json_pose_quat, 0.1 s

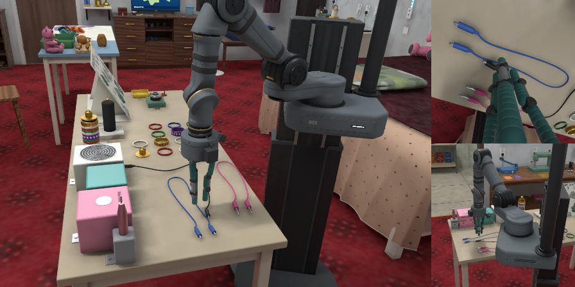R 332 -334 58, 0 0 -100, 17 -99 -1, 24. Base. Camera 1216 -186 652, -90 -11 -43, -14 99 5
{"arm": {"position": [0.332, -0.334, 0.058], "rotation": [0.002, -0.996, -0.085, 0.002], "gripper": 0.024}, "base": [0.000, 0.000, 0.000]}

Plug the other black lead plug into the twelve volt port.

{"arm": {"position": [0.331, -0.335, 0.058], "rotation": [0.004, -0.997, -0.083, 0.001]}}
